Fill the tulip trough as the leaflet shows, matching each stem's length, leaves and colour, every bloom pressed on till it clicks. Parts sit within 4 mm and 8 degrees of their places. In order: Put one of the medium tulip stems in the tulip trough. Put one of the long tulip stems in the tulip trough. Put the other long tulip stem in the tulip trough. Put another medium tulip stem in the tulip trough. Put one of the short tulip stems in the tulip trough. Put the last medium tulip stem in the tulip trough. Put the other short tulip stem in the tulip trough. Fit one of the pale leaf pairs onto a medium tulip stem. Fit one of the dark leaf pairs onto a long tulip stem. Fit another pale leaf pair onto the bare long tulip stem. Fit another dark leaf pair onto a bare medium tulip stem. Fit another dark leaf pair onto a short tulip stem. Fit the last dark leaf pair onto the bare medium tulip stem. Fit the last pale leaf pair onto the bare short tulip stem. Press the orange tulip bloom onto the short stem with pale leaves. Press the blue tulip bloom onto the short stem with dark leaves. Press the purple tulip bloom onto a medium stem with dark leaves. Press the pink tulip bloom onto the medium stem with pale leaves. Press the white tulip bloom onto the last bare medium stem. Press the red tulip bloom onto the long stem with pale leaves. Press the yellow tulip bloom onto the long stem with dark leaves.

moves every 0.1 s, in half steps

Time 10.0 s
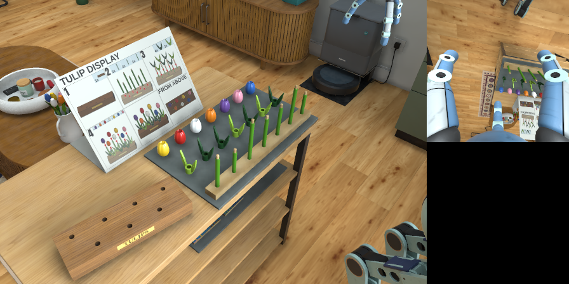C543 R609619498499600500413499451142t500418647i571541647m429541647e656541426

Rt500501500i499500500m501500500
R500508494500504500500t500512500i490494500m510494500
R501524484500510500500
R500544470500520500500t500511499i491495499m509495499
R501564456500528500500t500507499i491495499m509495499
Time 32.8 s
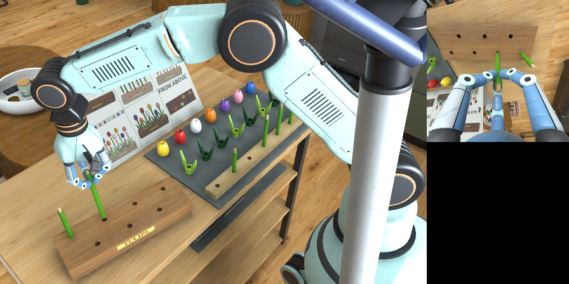C543 R428656388500600500401500489006t500490646i510506646m490505646e511567386

R500524498
R500520500
R500518500
hold
hold
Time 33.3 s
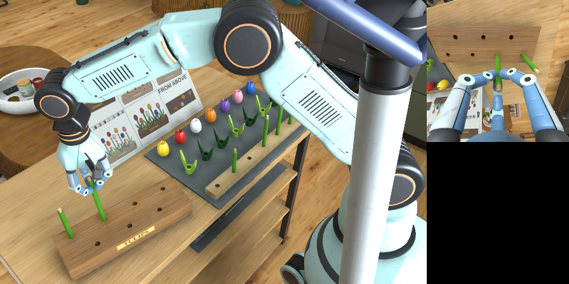C543 R428661388500600500401500489006t500490646i510506646m490505646e510569386

R500500500
Rt500514492m520490486
R500502500
R502514500
R504524500498500502500
R504526502
R502520502500500502500t500511494i484492490m515492490
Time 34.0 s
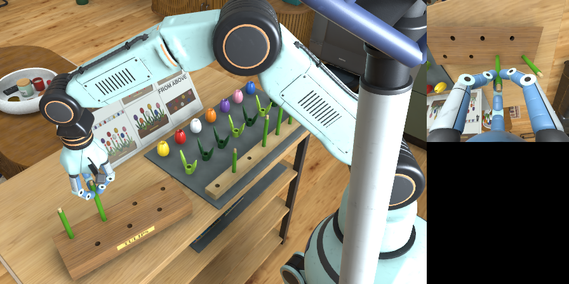C543 R429665388499600499401499489006t500490646i510506646m490505646e510569386

R502512500t500504498i494497497m505497497
Rt500499500i501500500m499500500
Rt500497500i503501500m498501500
Rt500495500i504502500m496502500
Rt500494500i504503500m496503500
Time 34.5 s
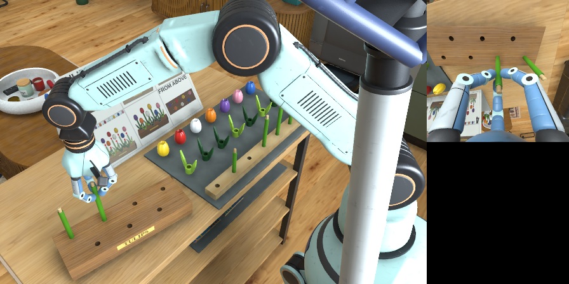C543 R429667388499600500401499489010t500488646i512507647m488506646e509569386

hold
hold
hold
hold
hold
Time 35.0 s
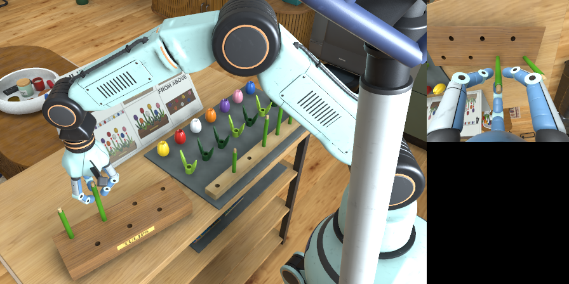C543 R429667388499600500401499489020t500482646i516509647m484509647e509569386

R500496500t500498500i501501500m499501500
R500482500t500497500i502501500m497501500
R500462500
R504440504m498501500
R513428511
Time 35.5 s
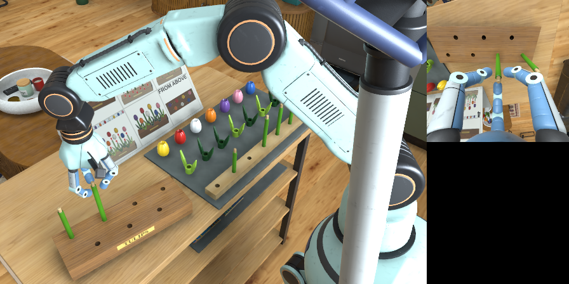C543 R429659388498600500401498489025t500480646i518510647m482510647e512567386

R538446529
R563472546500498500500
R578490559500496500500
R584498564500496498500
R588502566500496498500
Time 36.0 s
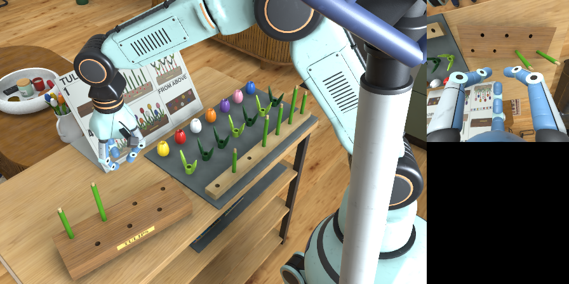C543 R446651401498600499401498487025t500480646i518510647m482510647e527556390

R588502566500496498500
R588502566500496498500
R586502564500496498500
R584502564502496498500
R584502564502496498500
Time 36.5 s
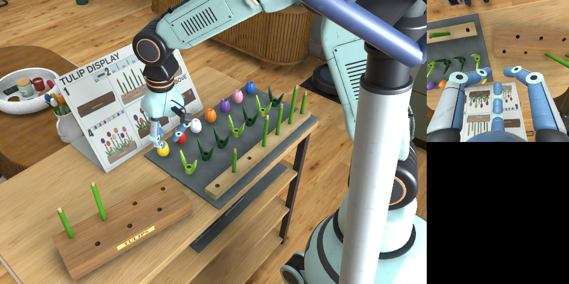C543 R470652420498600499402498483025t500480646i518510647m482510647e542548394

R586502564500496498500
R588502566500496498500
R586502566502496498500
R586502564502496498500
R586500564500496498500
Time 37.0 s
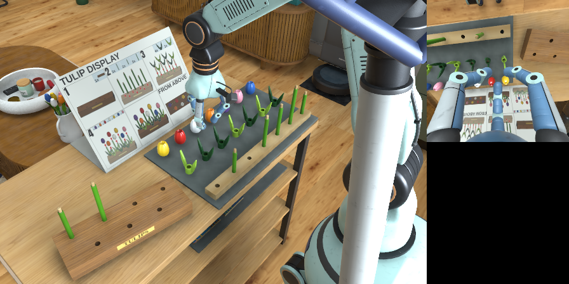C543 R491653436498600499402498479025t500480646i518510647m482510647e554544394

R586502566500496498500
R586502566502496498500
R586502566502496498500
R588502566
R586504566500496496500
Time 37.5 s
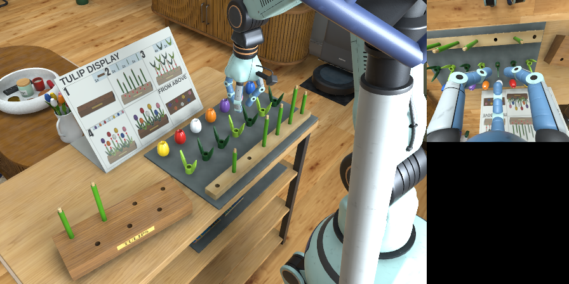C543 R517653456498600499403498475025t500480646i518510647m482510647e558543395

R586504566
R586502566502496498500
R586502568502496498500
R586502568502496498500
R586504566500496498500
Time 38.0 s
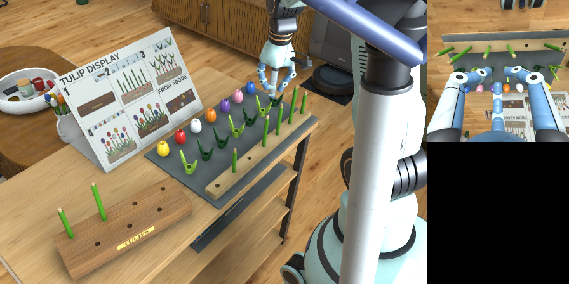C543 R538654472499600499404499472025t500479646i518510647m482510647e560545403

R584504566500496498500
R572508557
R561512546502498498500
R536514528
R515512513
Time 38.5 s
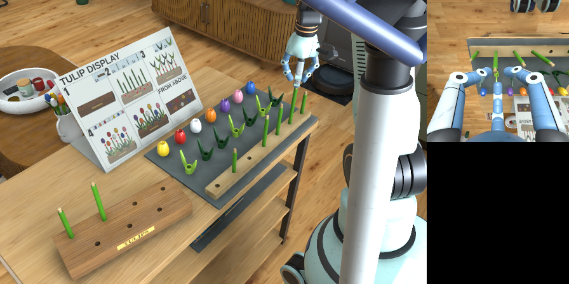C543 R558656487499600499405499469025t500479646i518510647m482510647e563549413

R504508504
hold
hold
hold
hold
R498512502
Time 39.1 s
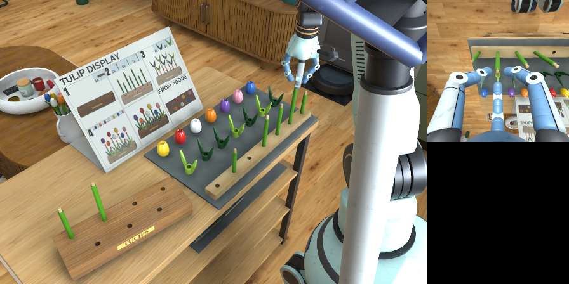C543 R559657488499600500405499469025t500479646i518510647m482510647e563549414

R498526504
R498540504500500498500
R500546502i499499500m501500500
R500540500t500504498i494496497m506497497
R500528500t500500501i499499500m501500500
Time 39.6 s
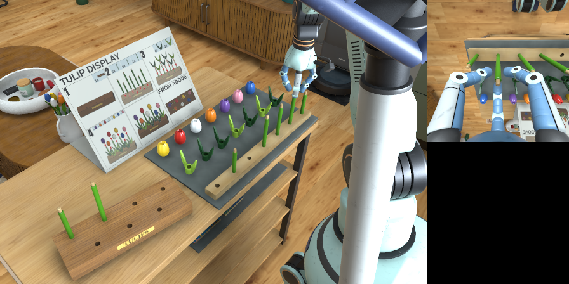C543 R558667489500600500405500469023t500480646i517509646m483510646e562552419

R500516500t500505498i492496496m507496496
Rt500510496i487493493m512493494
Rt500502499i498499499m502499499
Rt500503499i496498499m504498499
Rt500507497i492495496m509495496
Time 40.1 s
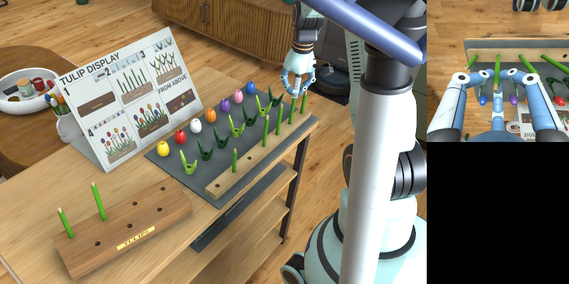C543 R558669489500600500405500469010t500485644i510506643m489507643e562553420

Rt500511495i486492492m514492492
Ri488493492m512492492
Rt500511495i487493492m513492492
hold
hold
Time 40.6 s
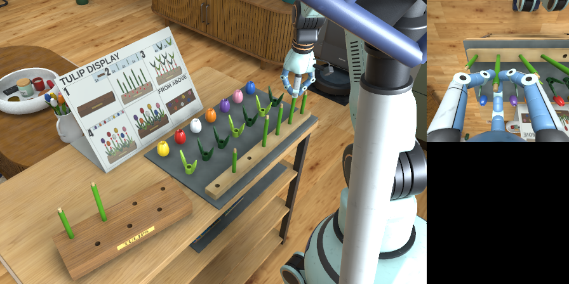C543 R558669489500600500405500469006t500487644i508505643m491506643e562553420

R500482500
R500462500
R500440500
R500420502
R500404500
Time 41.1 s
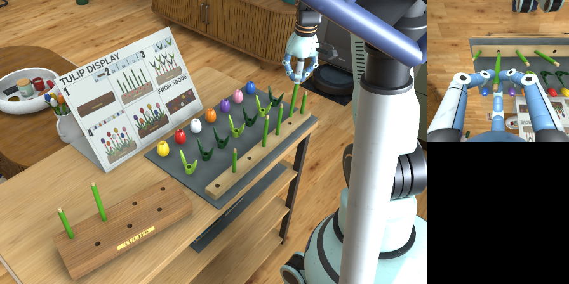C543 R558654489500600500405500469006t500487644i508505643m491506643e563549414

R498396500
R494398496
R485408489
R464434474
R441462456498502500500
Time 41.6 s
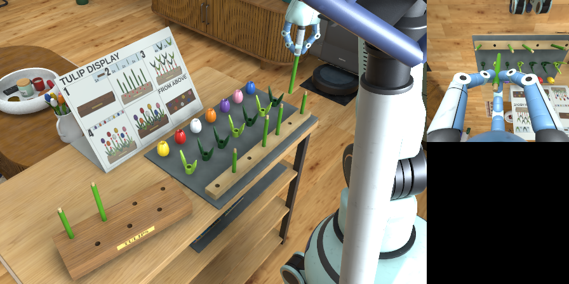C543 R554631485500600501405500469006t500487644i508505643m491506643e564544402

R425488445498504500500
R418504439500504500500i488492492m512491492
R414512436500504502500
R416516434500504502500
R414516434498504502500
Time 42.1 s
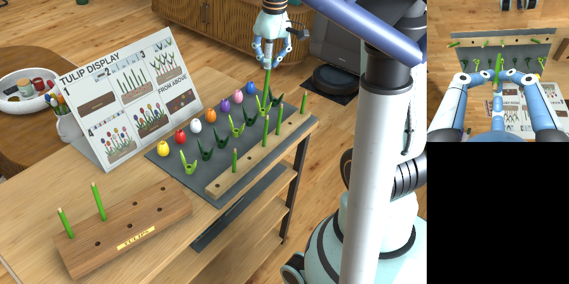C543 R533632468501600501404501473006t500486644i508504643m491505643e563542391

R414516434498506502500
R414516436
R414516436500504502500
R414516434500506502500
R414518434
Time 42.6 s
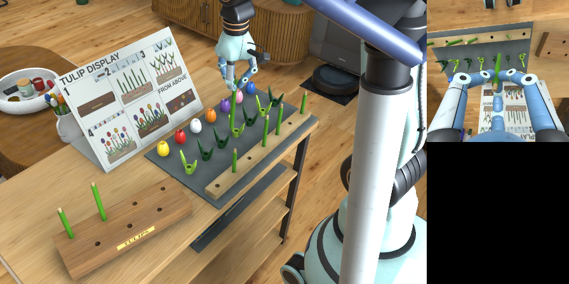C543 R507636448501600501402501478006t500486644i508504643m491505643e562541389

R414518436498504502500
R412516436498506502500
R414516436
R414516436498504504500
R414518434498504504500
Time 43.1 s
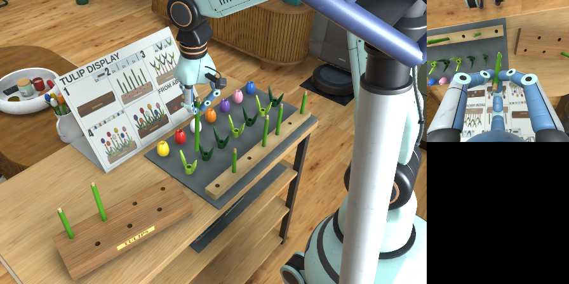C543 R484640430501600500402501482006t500486644i508504643m491505643e554543391

R414516434500504502500t500512494i489492493
R412516434500506502500
R412518436
R414518436498504502500
R414518436498504502500
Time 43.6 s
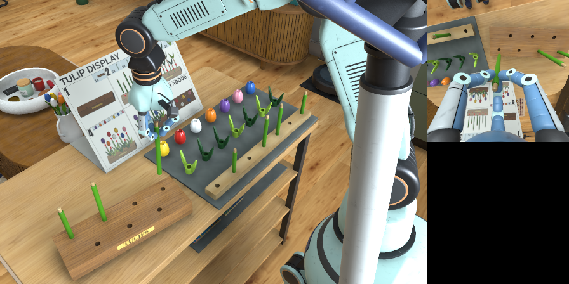C543 R463644414501600500401501486006t500486644i508504643m491505643e540549392

R416520438498504502500
R425524445500504502500
R447528458
R467528476
R483522489
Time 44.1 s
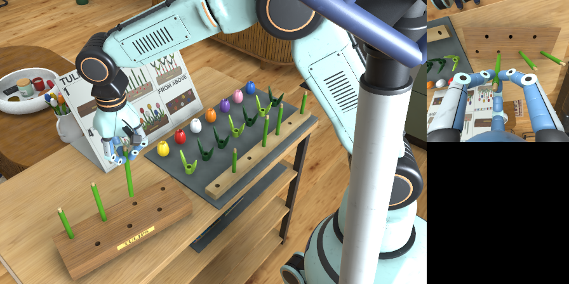C543 R446651400500600500401500488006t500486644i508504643m491505643e526556390

R494514498
hold
hold
R500500500
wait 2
R506510502
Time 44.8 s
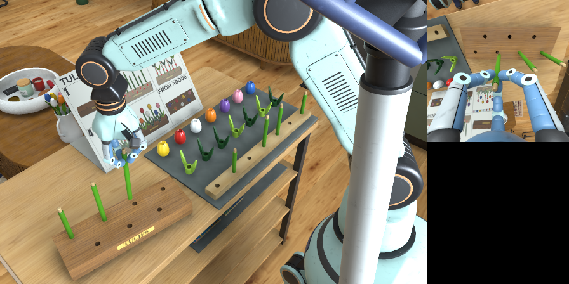C543 R445653400500600500401500488006t500486644i508504643m491505643e525557390

R510520503500502498500
R508522501
R504522500
R502520500
R500518500
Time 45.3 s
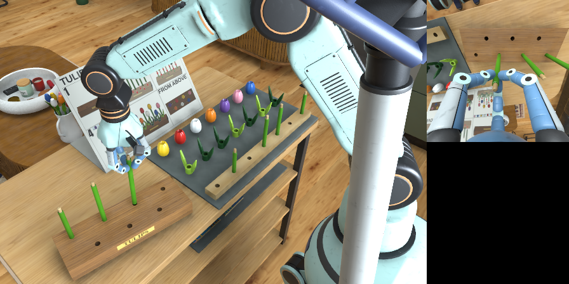C543 R447658401501600500401501489006t500486644i508504643m491505643e524558391

R500516500
R500514500
hold
R500502500
hold
hold
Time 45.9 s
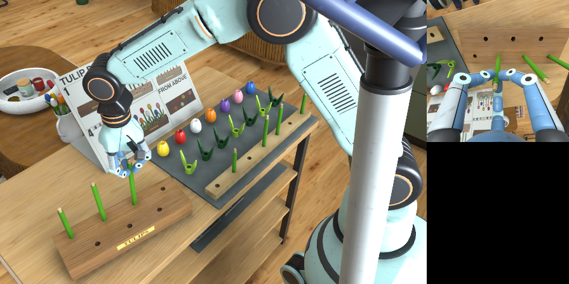C543 R447661401501600500401501489006t500486644i508504643m491505643e523558391

R494512500500498496500
R488524497501498492500
R488528497501500492500
R494522498t500509495i492494495m509493494
R498512500502500498500t500503498i497498498m503497498
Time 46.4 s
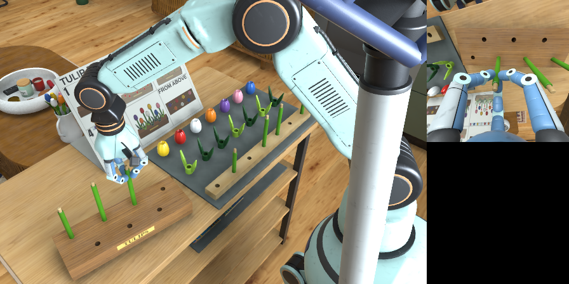C543 R445666400506600501401506489006t500486644i508504643m491505643e518563391

Rt500499500i501501500m499501500
R500504500500500500500t500497500i503502500m497502500
Rt500495500i504503500m496503500
Rt500496500
Ri505503501m496502501
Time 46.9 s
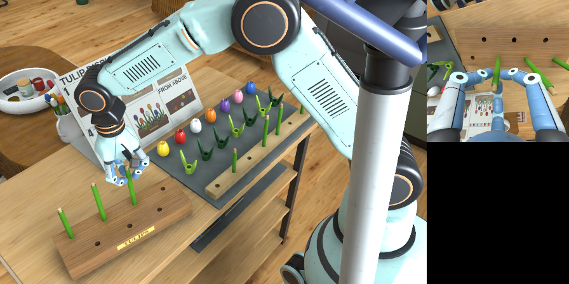C543 R445667400506600501401506489014t500482645i511506643m488507643e517563391

Rt500497501i506503502m495502502
Rt500497502i506504503m495503503
Ri505503502m496503502
Rt500498501m497502502
Ri502501501m498501501
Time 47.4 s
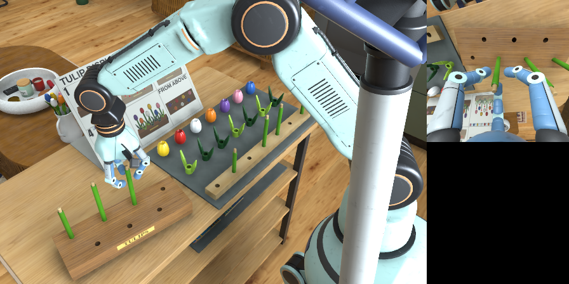C543 R445667400506600501401506489027t500478646i519511646m481511646e517563391

hold
R500496500
R500482500
R500464500
R504444502
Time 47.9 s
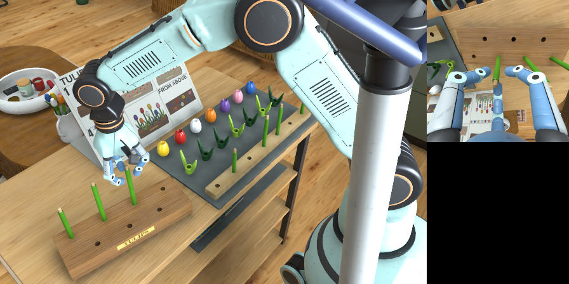C543 R445662400506600501401506489029t500477646i520512647m480511647e519562391

R512434507
R533448522500498500500
R558474540i499499500m501499500
R575494551500496500500t500505498i494496497m506496497
R583506553500494500500t500501500i499499500m501500500
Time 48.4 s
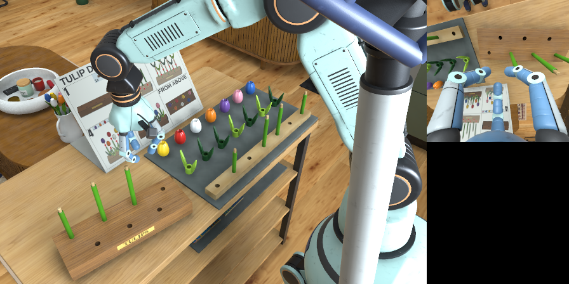C543 R454652407505600501401505487029t500477646i519511647m481511647e531553392

R587510556500494500500t500506498i493496497m507496497
R586510558500494502500t500509497i488494495m511494495
R584508558500494502500t500501500i498499500m501499500
R585508556500494500500t500496502i505503503m495503503
R585510556500494500500
